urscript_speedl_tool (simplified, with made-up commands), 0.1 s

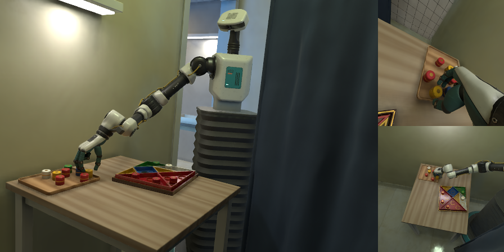R -378 362 1113, 0 100 0, -77 0 -63, 38, tips 15 20 124, 24 72 125, 6 73 125, -10 41 66, -22 39 59. Base. Camera 1206, 1 14 99, 100 -9 0

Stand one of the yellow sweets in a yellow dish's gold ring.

speedl(in_tool([0.001, 0.000, 0.014, 0.00, 0.00, 0.00]), a=5)
rq_move(174)
set_thumb([0.000, 0.013, 0.000])
set_index([0.000, -0.012, -0.003])
set_middle([0.000, -0.018, 0.000])
set_ring([0.000, 0.000, 0.000])
set_little([0.000, 0.000, 0.000])
set_base([0.000, 0.000, 0.00])
